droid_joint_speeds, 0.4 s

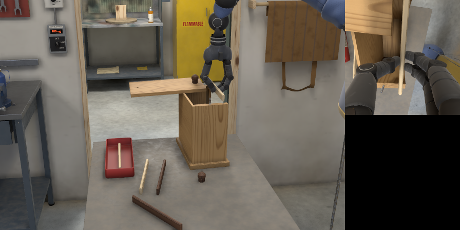R joints 125 39 -121 125 -72 17 -24, 629 -207 292, 0 -4 -100, -97 -25 1, 5, tips 0 -15 176, 15 12 178, -15 12 178. Torso joints 793. Base. Camera 668 1509 797, 8 -94 -34, -100 -8 -1

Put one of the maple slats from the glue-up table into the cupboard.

[-0.02, -0.03, -0.05, 0.00, 0.02, -0.04, 0.00, 1.00, 0.000, 0.000, 0.000, 0.000, 0.000, 0.000, 0.000, 0.000, 0.000, -0.003, 0.000, 0.000, 0.000]
